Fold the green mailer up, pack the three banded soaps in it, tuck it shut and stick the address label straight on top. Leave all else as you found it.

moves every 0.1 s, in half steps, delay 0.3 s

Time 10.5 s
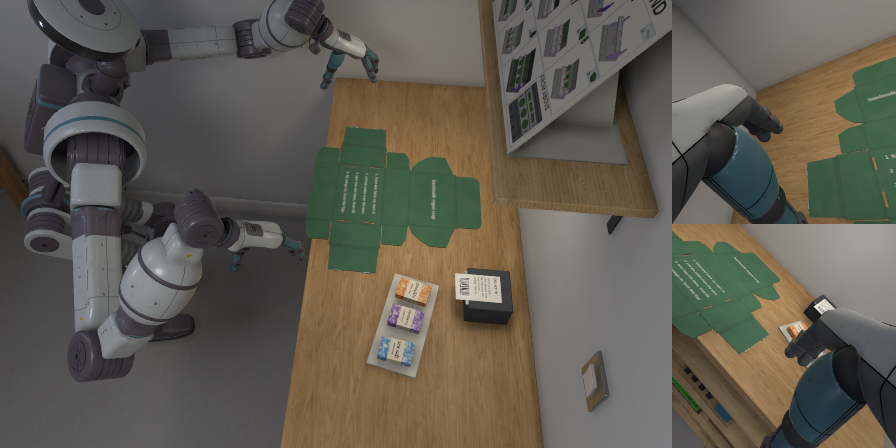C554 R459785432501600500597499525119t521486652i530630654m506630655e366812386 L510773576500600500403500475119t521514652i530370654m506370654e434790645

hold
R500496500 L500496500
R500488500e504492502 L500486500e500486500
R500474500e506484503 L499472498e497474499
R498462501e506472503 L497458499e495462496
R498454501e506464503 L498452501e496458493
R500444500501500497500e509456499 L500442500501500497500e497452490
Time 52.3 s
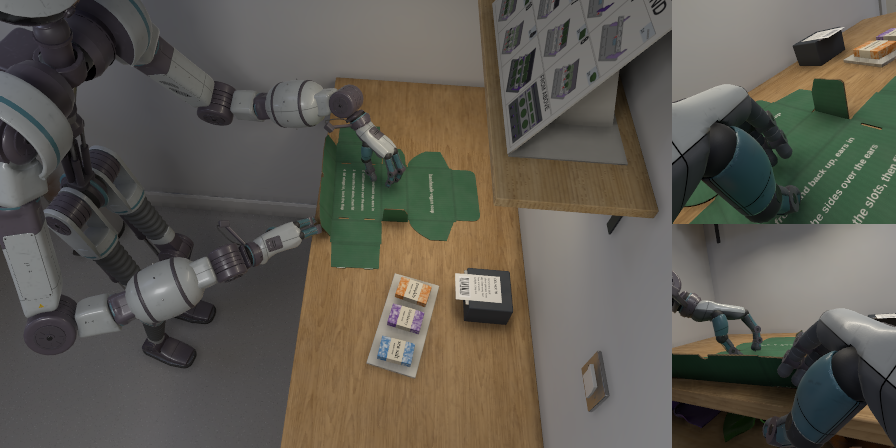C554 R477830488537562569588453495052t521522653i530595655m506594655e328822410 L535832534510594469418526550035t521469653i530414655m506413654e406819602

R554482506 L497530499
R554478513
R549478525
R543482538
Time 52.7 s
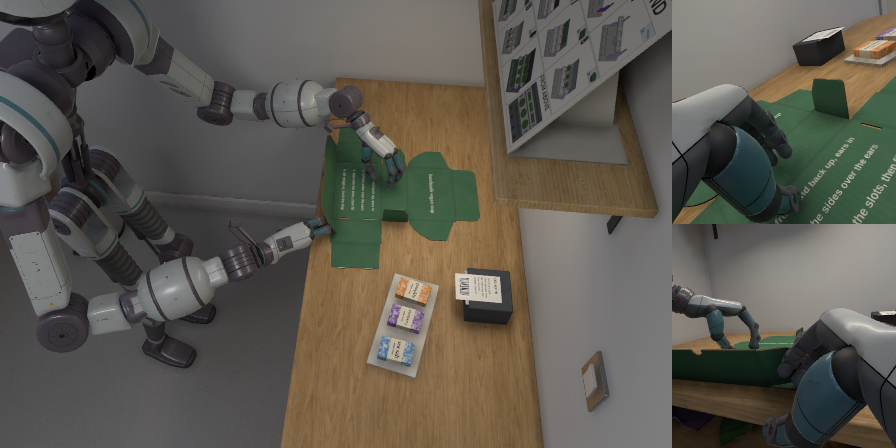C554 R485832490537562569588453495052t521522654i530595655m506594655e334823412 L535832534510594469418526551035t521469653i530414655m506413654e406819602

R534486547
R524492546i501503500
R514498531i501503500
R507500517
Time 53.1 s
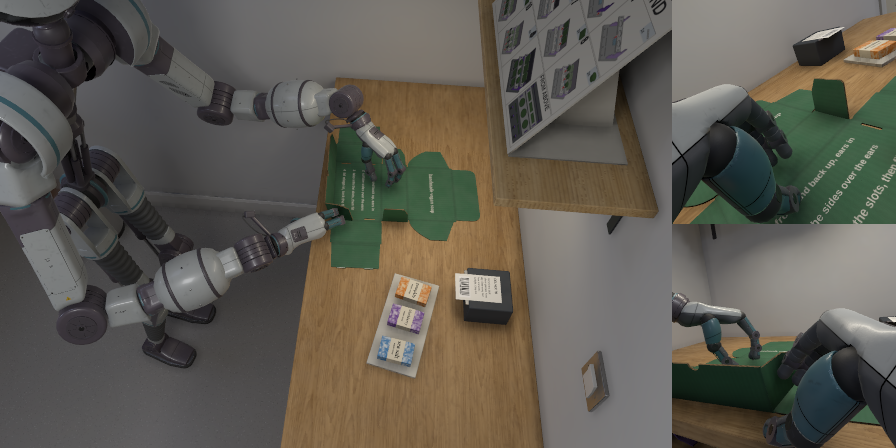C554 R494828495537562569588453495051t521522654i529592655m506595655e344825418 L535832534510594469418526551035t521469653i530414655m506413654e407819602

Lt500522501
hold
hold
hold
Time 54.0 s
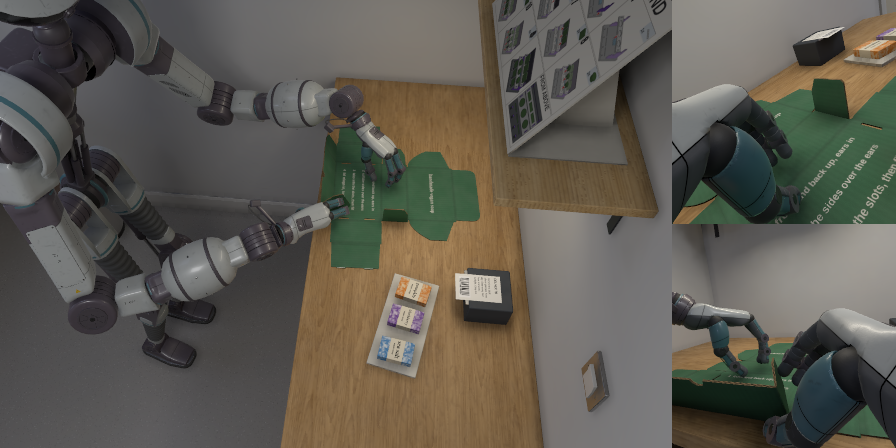C554 R496827502536563569589454495050t521523654i530595655m506593655e348827426 L535832534510594469418526551036t521470652i530414655m506413654e407819602

R516498519501500530500t500500499i500498500m500501500e542498520
R518500519501500534500t501500499i500492499m500503499e556488500 Lt500521502
R520504518501500537500t501502499i500490499m500503499e560482495
R519508517501500534500t502508498i500493499m500498499e560478488
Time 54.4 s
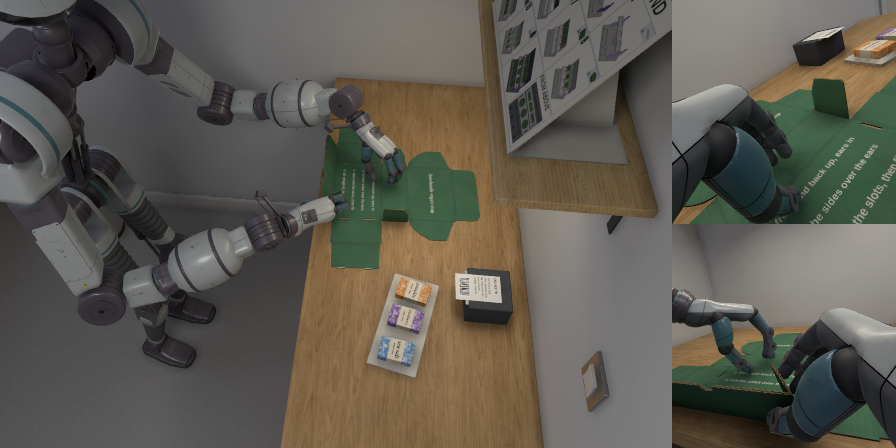C554 R498826507529566569593464495032t521534654i530592655m506580655e351829433 L535832534510594469418526550035t521469652i530414655m506413654e407819602

R517512513502500531500t501510498m500497500e557476478
R512512509501500522500t501510498i500497500m500497500e542482480 Lt500520502
R509508504500500512500t501508498i500496499m500497499
R506506503499500505500i500495499m500497499
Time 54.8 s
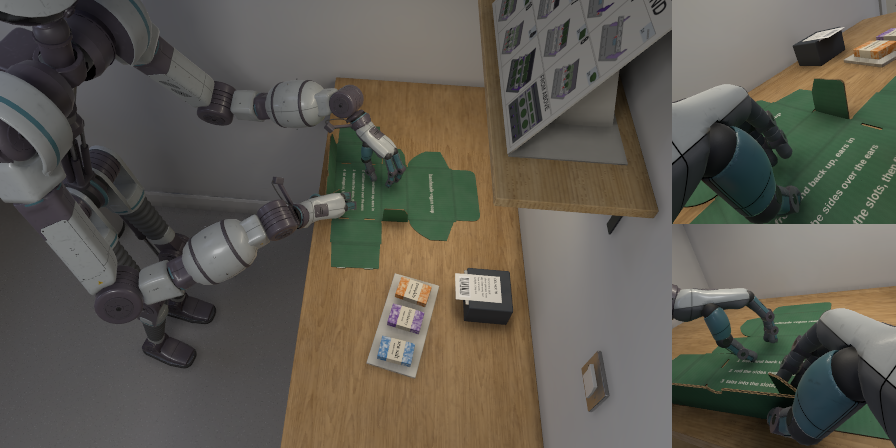C554 R500827510512570570599488495027t521535652i530582654m506583654e363826432 L535832534510594468418526550035t521470653i530414655m506413654e407819602

Rt500505499
hold
Rt500505499m500499500
Ri500498500m500499500
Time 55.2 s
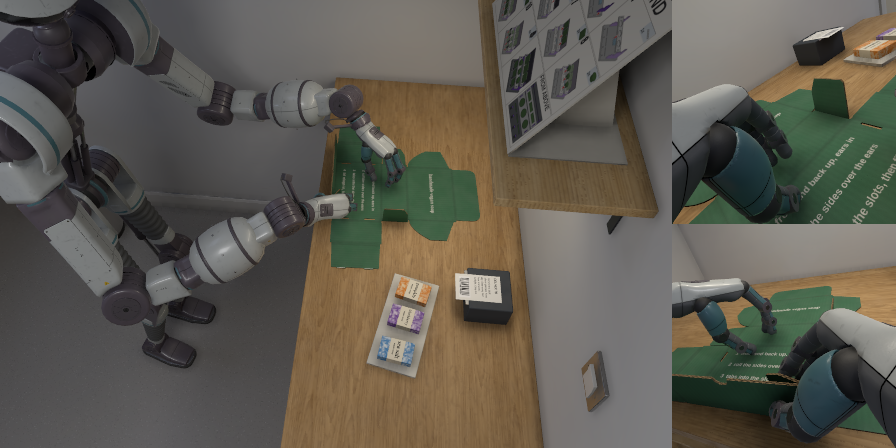C554 R501828511506571570600497495018t522541651i530579653m506579653e369823430 L535832534510594469418526551035t521469653i530414655m506413654e407819602

hold
Rt500505499m500499500
Ri500497499m500499500
hold
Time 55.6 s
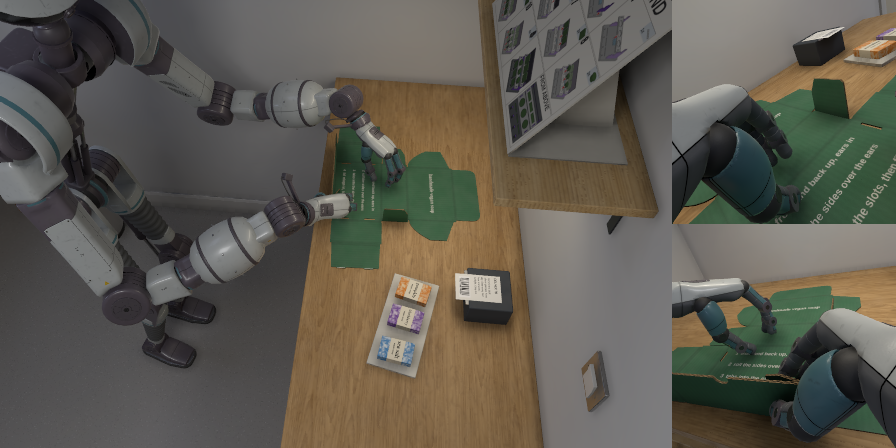C554 R501828511506571570600497495016t522542651i530578653m506578653e369823430 L535832534510594469418526551035t521469653i530414655m506413654e407819602

Rt500505499m500499500
Ri500498500m500499500
hold
Ri500498500m500499500
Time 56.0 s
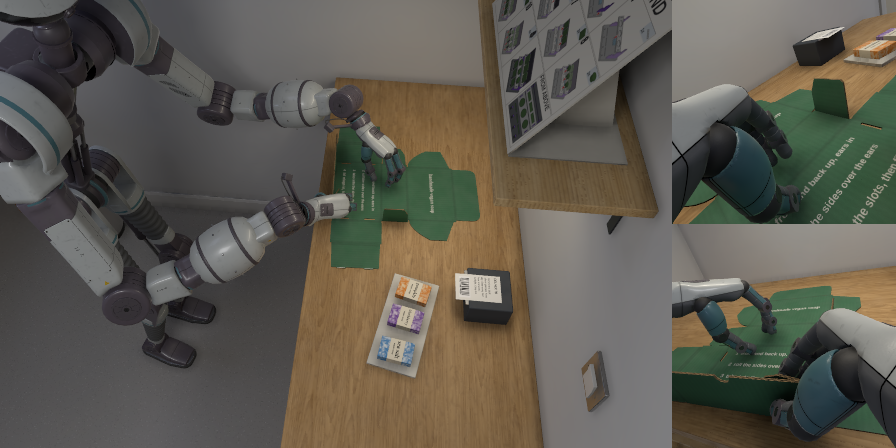C554 R501828511506571570600497495014t522543651i530576653m506577653e369823430 L535832534510594469418526550035t521469653i530414655m506413654e407819602

Ri500497499m500499500
Rt500505499 Lt499521502
Rm500499500
hold
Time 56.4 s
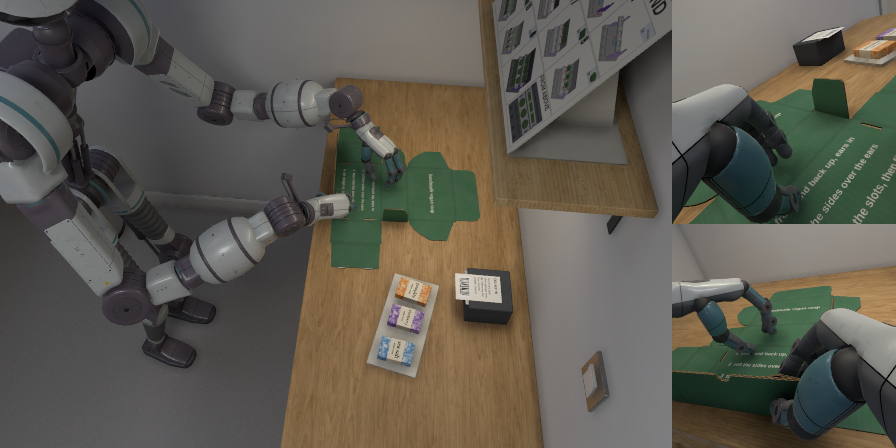C554 R501828511506571570600497495012t522543651i530575653m506576653e369823430 L535832534510594469418526551035t521469653i530414655m506413654e407819602

Ri500498500m500499500
hold
R504502500t500502500i500499500
R505504497t500499500i500501500m500501500
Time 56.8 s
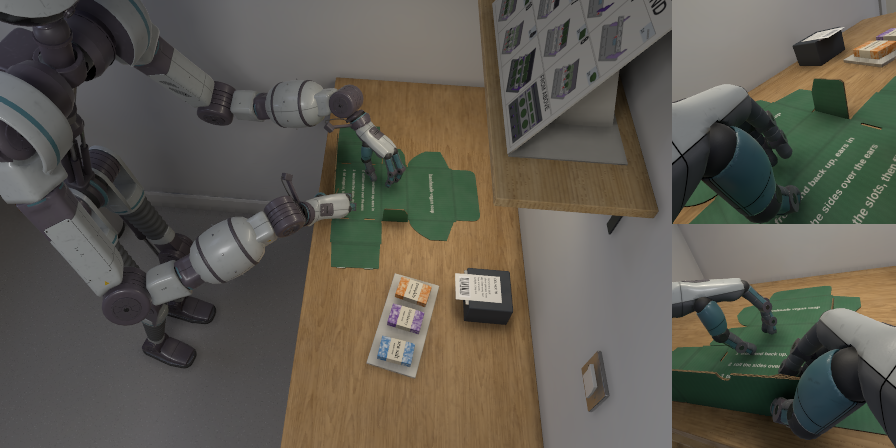C554 R501828511506571570600497495010t522544651i530574653m506575653e369823430 L535832534510594468418526550035t521469653i530414655m506413654e407819602

R505502493499500498500
R505500488501500497500t500499500i500502500m500502500
R502498480500500496500m500502500
R500494472500500493500t499500499i500502499m500503500
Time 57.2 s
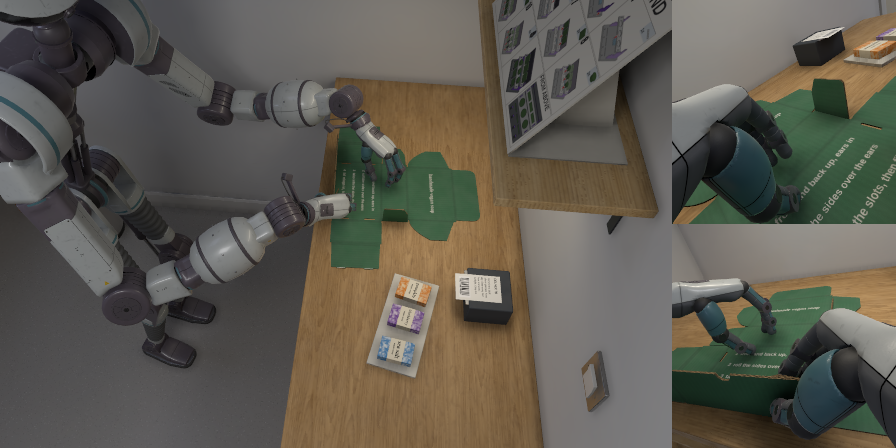C554 R501828511506571570600497495011t522543652i530575653m506575653e369823430 L535832534510594468418526550035t521469653i530414655m506413654e407819602

R498494464500500493500t499495500i500506500m500507501
R496494458500500493500t499492500i500510501m500508501
R496494454499500494500t499490501i500511502
R496494454499500494500t500492501i500506501m500503501 L497528499
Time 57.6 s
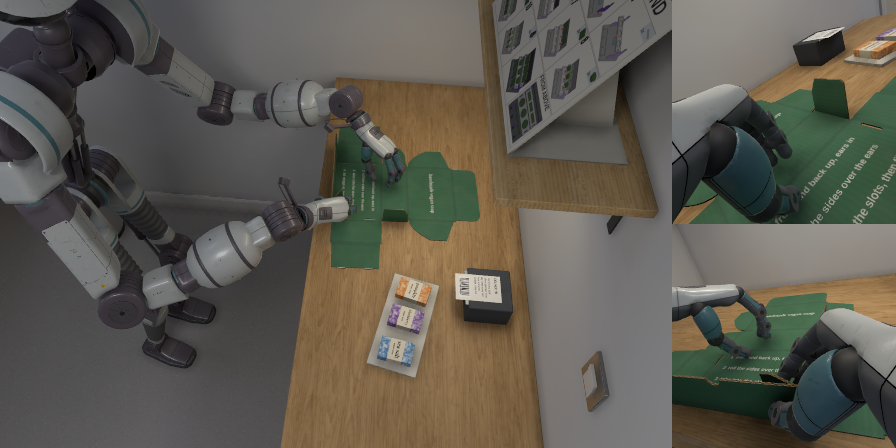C554 R501826507509571570600493495018t522539652i530578653m506578653e367823427 L535832534510594468418526550035t521469653i530414655m506413654e407819602

R495482456495498491500t500494501i500501501 L497516499
R495468456492494491500t500499500i500498500m500501500 L498500501
R501448469485490490500t500502500 L508482518502506499500
R509436488480488489500i500498500 L523470540506512499500t500513501
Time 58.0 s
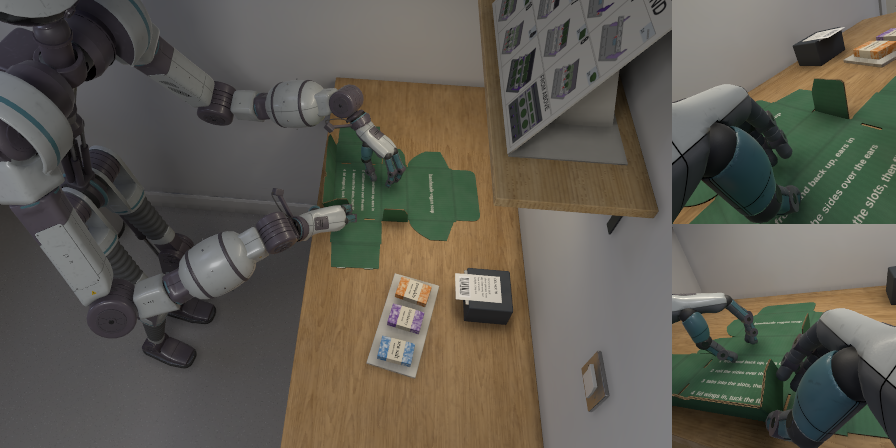C554 R499825497513571570599487495038t521528653i530589655m506585654e363822421 L535832534510594468418526550035t521469653i530414655m506413654e407819602

R522432522473486486500i500499500 L544464567512518497500t500497500
R536438553469484486500 L552472585518524499500t501485499
R547458577469482486500 L558480596520526498500t501484499e569436543
R553480587469482486500 L558480596520526498500t501488499e567436532
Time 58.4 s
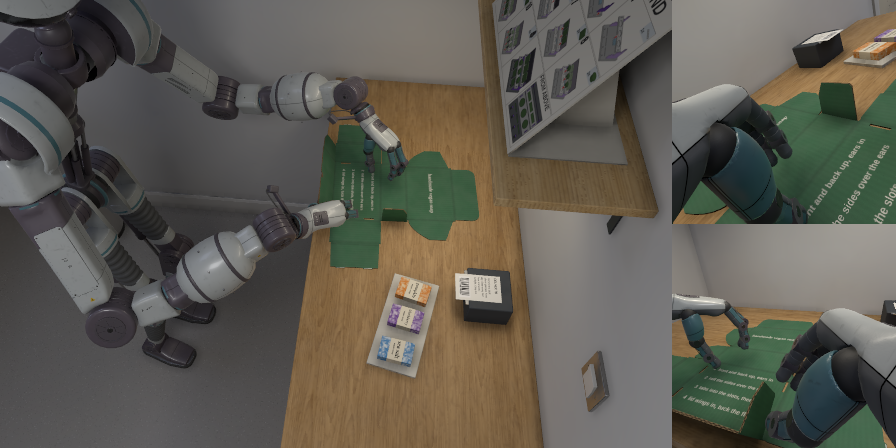C554 R500813492515577562598478503037t521529653i530586655m506586654e366817412 L538827539509595471421525556054t520488655i530414655m506413654e410816605

R554506593470484488500 L554484589520526498500
R555516598470484485500 L550480582518524499500
R547522588474486487500 L531488558513516499500
R538520573480490489500 L513496527
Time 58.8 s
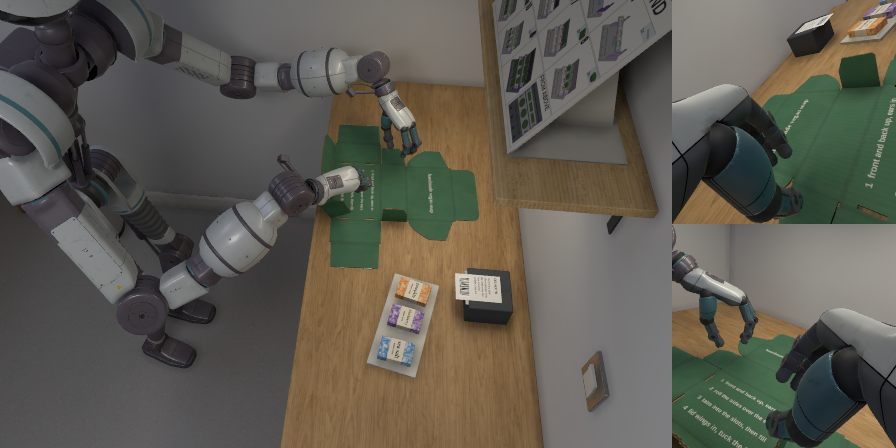C554 R510805507517588544593471521036t521529653i530586655m506586654e385810417 L550822559507598483433517573038t521472654i530414655m506413654e424803614

R523512544489494493500
R508508518
R500504500500500500500
R497504499500500500500
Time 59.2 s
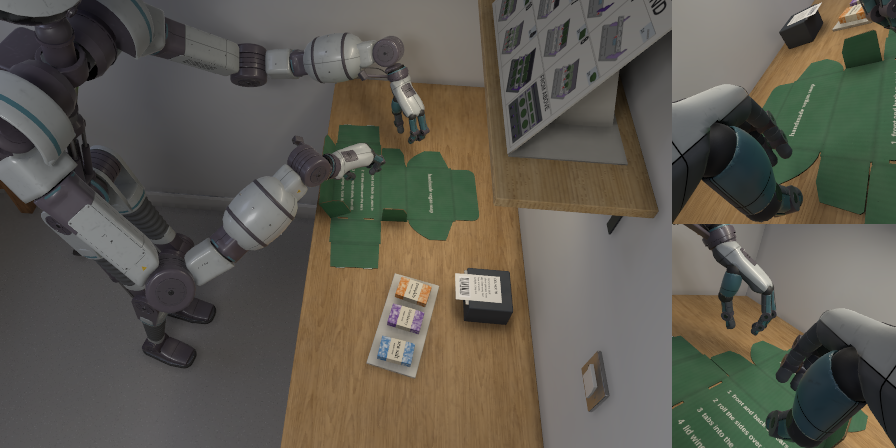C554 R519808522521593531589469534036t521529653i530586655m506586654e399806429 L556819569506599490441512580036t522470654i530414655m506413654e432794618

hold
R500504500
L499506503
R499504498 L498508501
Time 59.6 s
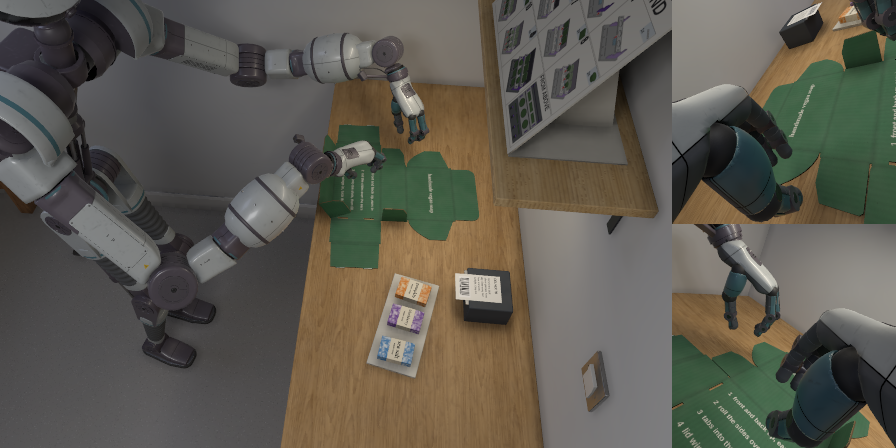C554 R520809524522593529588468536036t521529653i530586655m506586654e401805430 L556819569507599490441512580036t522470654i530414655m506413654e432794618

hold
L500504500
hold
hold
